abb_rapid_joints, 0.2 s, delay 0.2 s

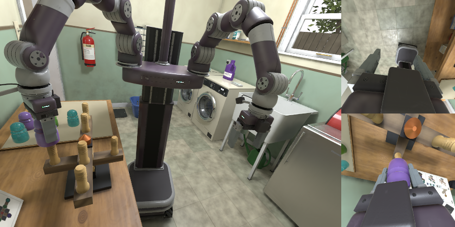R joints 27 38 27 76 2 38 -162, 470 -398 1026, 2 1 -100, 72 69 2, 55. L joints 8 37 28 74 0 41 -8, 515 250 1038, 0 0 -100, 0 -100 0, 94. Torso joints 859. Base. Camera 915 -133 1351, -87 21 -45, 16 98 15
T_ROB_R: MoveAbsJ [27.5,38.4,27.0,75.9,1.5,37.7,-162.4], vmax, fine, tool0;
T_ROB_R: g_MoveTo 54.7;
T_ROB_L: MoveAbsJ [7.9,36.8,27.9,74.5,0.0,40.7,-7.9], vmax, fine, tool0;
T_ROB_L: g_MoveTo 94.0;
Set_torso [859.0];
Set_base [0.0,0.0,0.0];

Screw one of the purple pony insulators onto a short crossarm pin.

T_ROB_R: MoveAbsJ [27.3,39.3,27.0,75.5,1.4,38.0,-162.2], vmax, fine, tool0;
T_ROB_R: g_MoveTo 44.6;
T_ROB_L: MoveAbsJ [7.9,36.9,27.9,74.4,0.0,40.8,-7.9], vmax, fine, tool0;
